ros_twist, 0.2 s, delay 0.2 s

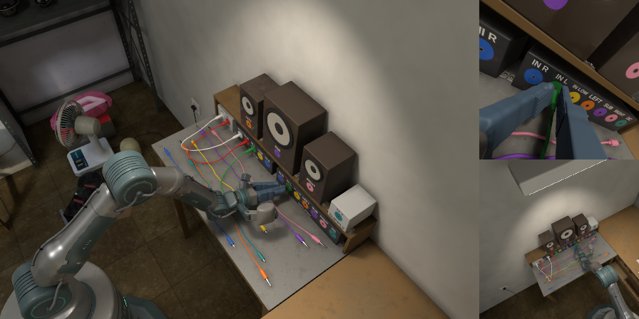R 784 167 55, 97 10 -21, 16 -93 33, 10. Base. Camera 456 -517 1167, 16 60 -78, 95 -30 -3

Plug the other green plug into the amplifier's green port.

twist: {linear: {x: 0.002, y: -0.001, z: -0.002}, angular: {x: 0.00, y: 0.00, z: 0.00}}
gripper: {position: 0.000}
cmd_vel: {linear: {x: 0.000, y: 0.000}, angular: {z: 0.00}}
